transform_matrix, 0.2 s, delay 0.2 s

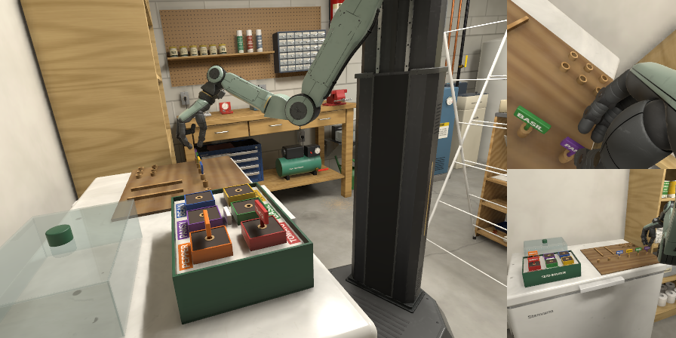R 376 -532 84, 0 0 -100, 89 -46 0, 17, tips 19 38 148, 31 74 150, 9 74 150, -14 48 79. Base. Camera 915 393 297, -63 -71 -30, -73 68 -8
matrix: 0.460 0.888 -0.001 0.376 0.888 -0.460 0.001 -0.532 0.000 -0.001 -1.000 0.084; gripper: 0.017; thumb: 0.019 0.038 0.148; index: 0.031 0.074 0.150; middle: 0.009 0.074 0.150; ring: -0.014 0.048 0.079
base: 0.000 0.000 0.000

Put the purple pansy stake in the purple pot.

matrix: 0.460 0.888 -0.001 0.376 0.888 -0.460 0.001 -0.532 0.000 -0.001 -1.000 0.078; gripper: 0.016; thumb: 0.019 0.039 0.148; index: 0.031 0.073 0.150; middle: 0.009 0.073 0.150; ring: -0.014 0.048 0.080
